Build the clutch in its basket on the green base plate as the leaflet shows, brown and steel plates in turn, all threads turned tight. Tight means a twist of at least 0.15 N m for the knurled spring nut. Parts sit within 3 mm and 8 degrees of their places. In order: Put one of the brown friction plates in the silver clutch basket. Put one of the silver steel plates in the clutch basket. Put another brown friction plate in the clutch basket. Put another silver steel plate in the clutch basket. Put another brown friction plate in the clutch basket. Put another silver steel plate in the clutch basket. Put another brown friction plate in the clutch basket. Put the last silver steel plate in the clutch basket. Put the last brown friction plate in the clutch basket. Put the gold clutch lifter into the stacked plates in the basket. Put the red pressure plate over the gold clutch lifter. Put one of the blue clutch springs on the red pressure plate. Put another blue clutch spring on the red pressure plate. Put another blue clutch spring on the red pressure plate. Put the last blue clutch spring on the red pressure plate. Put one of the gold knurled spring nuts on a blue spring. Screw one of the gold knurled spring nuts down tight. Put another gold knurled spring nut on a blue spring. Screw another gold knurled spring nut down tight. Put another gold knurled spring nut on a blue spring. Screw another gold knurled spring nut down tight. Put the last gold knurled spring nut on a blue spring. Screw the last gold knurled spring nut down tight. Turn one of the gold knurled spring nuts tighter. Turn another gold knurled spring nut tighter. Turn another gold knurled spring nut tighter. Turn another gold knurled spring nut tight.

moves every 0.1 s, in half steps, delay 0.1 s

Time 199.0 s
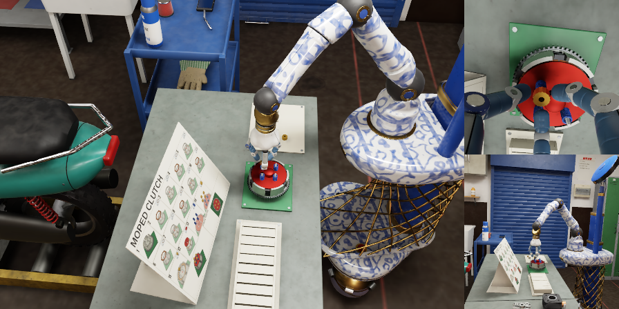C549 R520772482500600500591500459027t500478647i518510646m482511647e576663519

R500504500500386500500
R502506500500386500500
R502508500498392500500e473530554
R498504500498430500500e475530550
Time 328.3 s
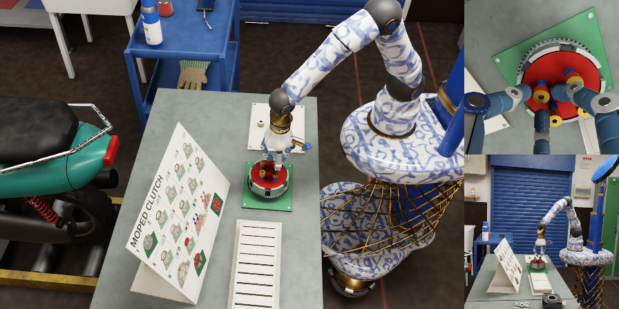C549 R531772481500600500418500442027t500479647i518511646m482511647e589657502

R500510500500408500500
R500508502500430500500
R500506502500460500500
hold
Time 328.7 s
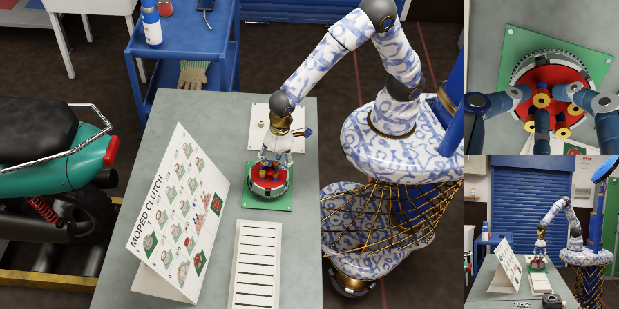C549 R531774481499600500472500404027t500479647i518511646m482511647e587657505

hold
hold
R500502500500502500500t500505500i496498500m504497500
R500504500500504498500
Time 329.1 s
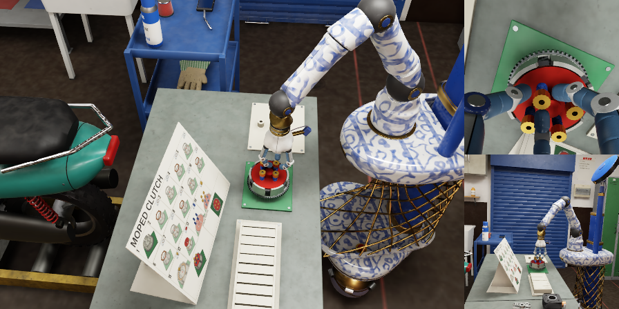C549 R531774481499600500477500403026t500479647i518511646m482511647e587657505

R500502500500506498500t500505500i496498500m504497500
R500500500500508500500t500502500m501499500
R500500500500514502500t500508496i490494495m510494495
R500500500500526500500t500516491i481489488m520488487
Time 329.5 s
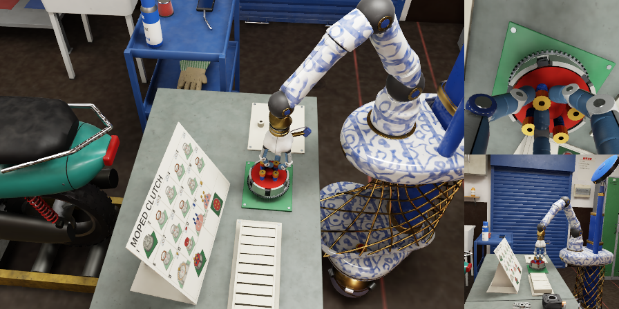C549 R531775481500600500472500404017t500484647i515509647m485509647e586658505

R500500500500562500500t500520488i476486483m525485482
R500498500500598500500
R500498500502614500500i476488484
R500498500502618500500m522484483
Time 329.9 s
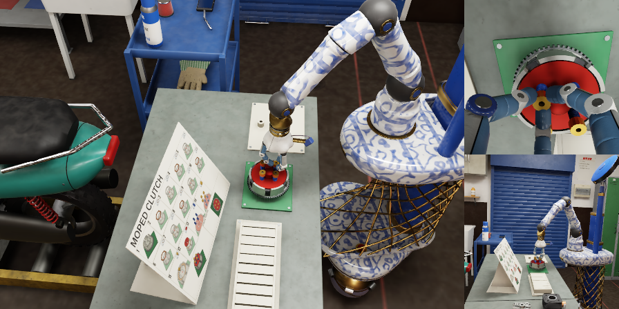C549 R530775481500600500428500431013t500486645i514506645m489509646e587658502

R500498500500618500500
R500498500500618502500i475491484m522483483
R500498500502620502500
R502498500502620500500
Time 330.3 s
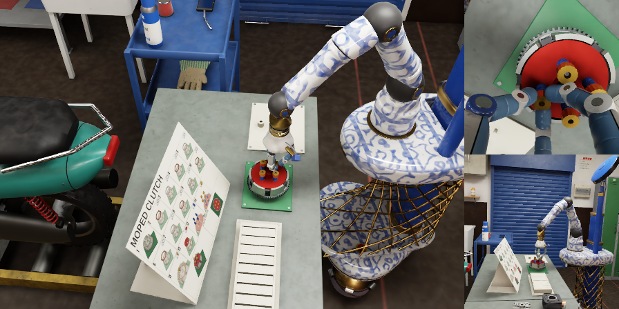C549 R530775481500600500400500499013t500486645i514505645m489509645e589658497

R500498500500618500500i474492484m521482483
R500498500500618502500
R502498500502620502500
R502498500502616500500e513510464
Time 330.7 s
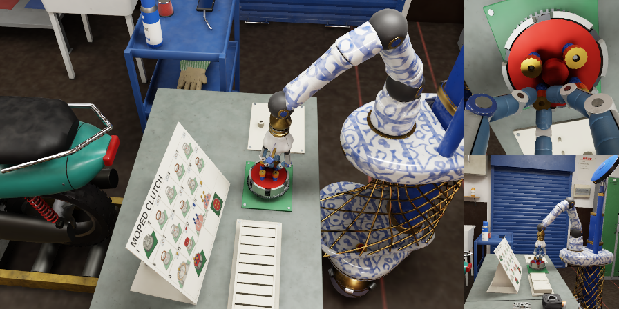C549 R530775481500600500443500582013t500486645i513506645m489510645e591659491

R500498500500596500500m519479484
R500498500500574500500i473493484m517478484
R500498500500550500500
R500498500502530500500
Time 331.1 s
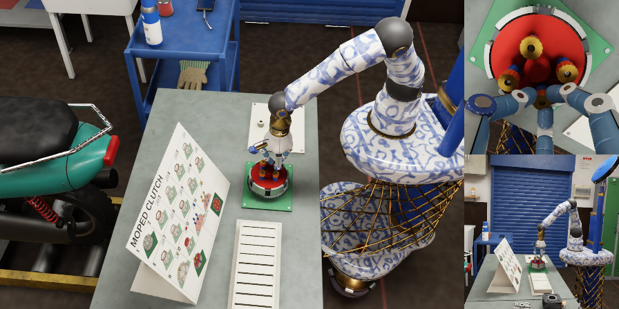C549 R531775481500600500504500600013t500486645i514506645m491510645e593661485

R500498500500522500500i472493483m516477484
R500498500500522500500
R500498500500522500500t501519490i472494483m516476484
R500498500500522500500
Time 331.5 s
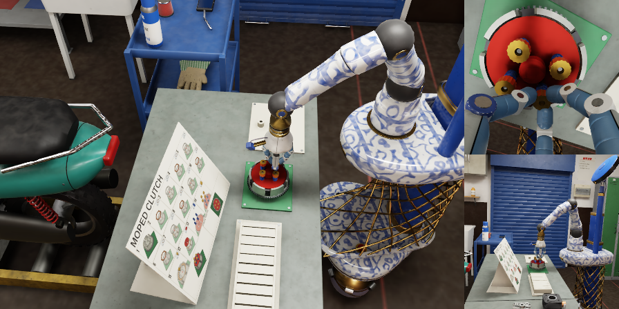C549 R531775481500600500521500598013t500486645i514506645m490510645e594662483

R500498500500522500500
R500498500502522500500t501519489i474492483m516475483
R500498500502522500500
R500498500500522500500
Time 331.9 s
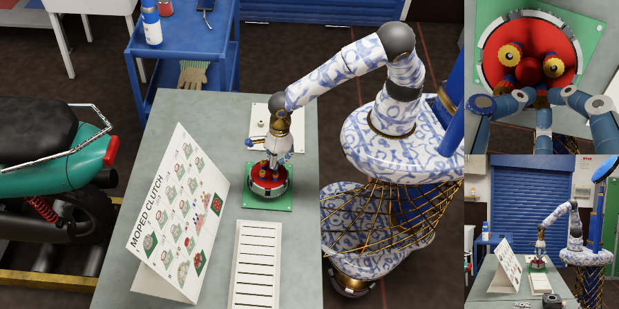C549 R531775481500600500536500593013t500485646i512508645m490509645e594662482

R500498500500522500500
R500498500500520500500
R500500500500492500500t501520489i475491484m515475483
hold
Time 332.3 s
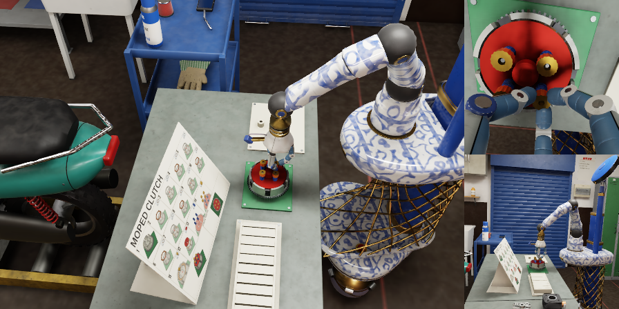C549 R531775481500600500547500588013t500485646i512508645m490509645e595663481

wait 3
R500498500t500510495i488495493m510489492
R500496500t500501500i499500500m501500500
R500494500t500499500i501500500m499500500
R500488498500498500500t500499500i501501500m498500500
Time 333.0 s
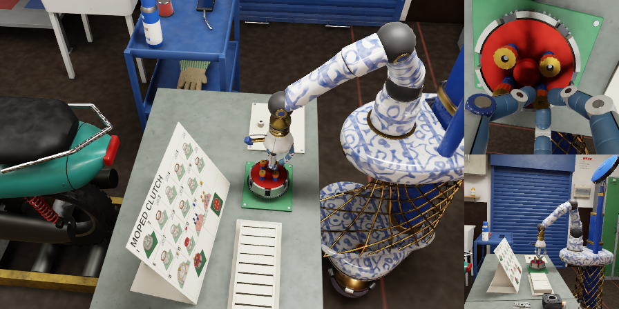C549 R530775481500600500541500591014t500484646i512509645m489509646e595663482

R494464494500476500500t500498499i501501499
R488442490500452500500t500498499i501501499m498500499
R482460486500428500500t500497500i502501500m496501500
R478492482500410500500t500497501i503501501
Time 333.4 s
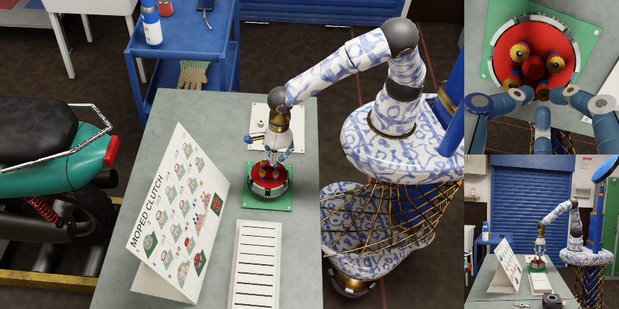C549 R529768479500600500525500597018t500482646i514510645m487509646e597660484

R474508480500402498500i503500501m497501501
R474508480498402498500i503500501m498501501
R476508480498402500500t500499500
R478510482498402500500
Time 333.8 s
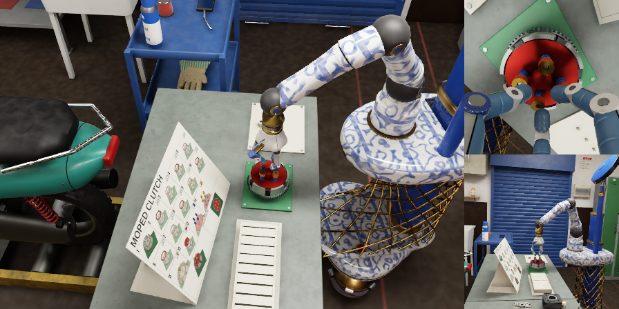C549 R524768475501600500457500590025t500479647i517510646m483511646e591661487

R484512486498402500500m499500500
R490514492498402500500
R494516494498402500500
R494516496498404500500
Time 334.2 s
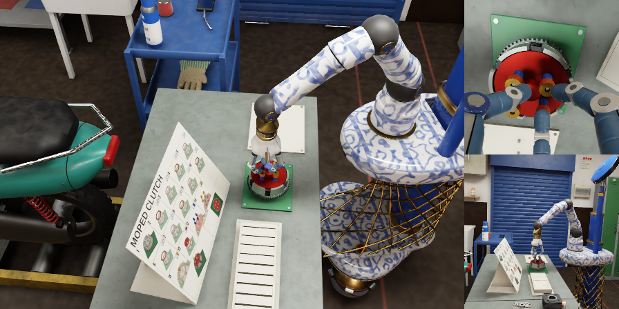C549 R521770472500600500408500540026t500479647i518510646m482511647e586663490

R494516496500418500500
R494514496500436500500
R496510496500464500500
hold
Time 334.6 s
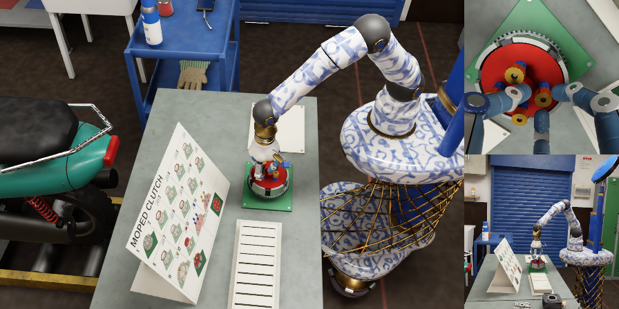C549 R520774472500600500402500480026t500479647i518510646m482511647e582664493

hold
hold
R500502502498502500500t500505500i496498500m504497500
R502504502498504500500
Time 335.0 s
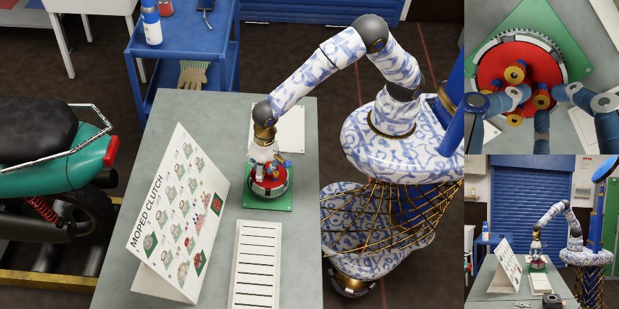C549 R519774471500600500403500475026t500479647i518510646m482511647e582664493

R502502500500506500500t500505500i496498500m504497500
R500500500500508500500t500501500i499499500m502499500
R500500500500512500500t500508497i490494495m511494495
R500500500500526500500t500514493i484490490m517491490
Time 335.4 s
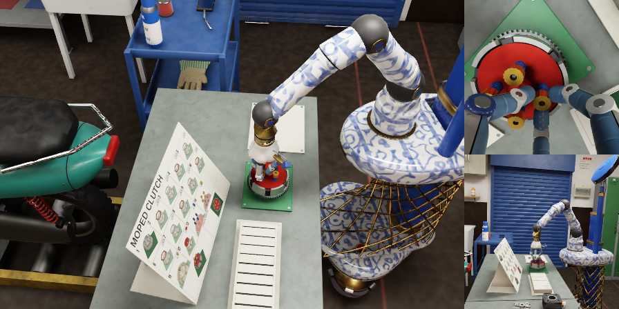C549 R519775471500600500402500480017t500483647i515508646m486508647e582665493

R500500500500560500500t500513494i484491491e510504478
R500498500500594500500t500514493i482491490m517490489
R500498500502610500500t500514492i481491489m517489489
R500498500502614500500t500516491i478490487m519487487
